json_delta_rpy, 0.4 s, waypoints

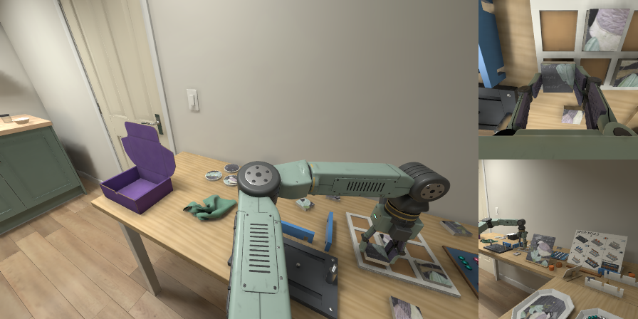R 710 -167 51, 1 1 -100, 13 -99 -1, 55. Base. Camera 237 42 525, 78 41 -47, 46 -89 0

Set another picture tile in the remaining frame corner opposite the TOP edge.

{"arm": {"position": {"x": 1.3, "y": -0.7, "z": -13.9}, "rotation": {"roll": 0.0, "pitch": 0.0, "yaw": -0.1}, "grip": 0.39}, "base": {"forward": 0.0, "left": -0.2, "turn_left": 0.0}}
